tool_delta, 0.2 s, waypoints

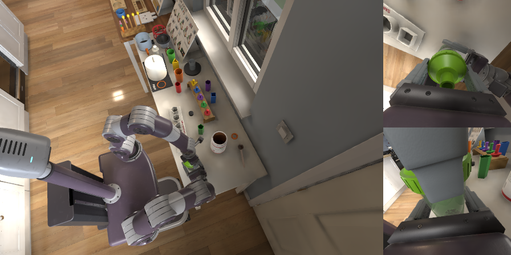R -67 1163 333, -44 22 87, 89 0 45, 75. L -59 1089 319, 1 100 0, 61 0 -80, 83. Base. Camera 1228, -4 90 43, 100 5 0

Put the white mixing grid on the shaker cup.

R500500500504500500519 L499500500500500503511 B500500500
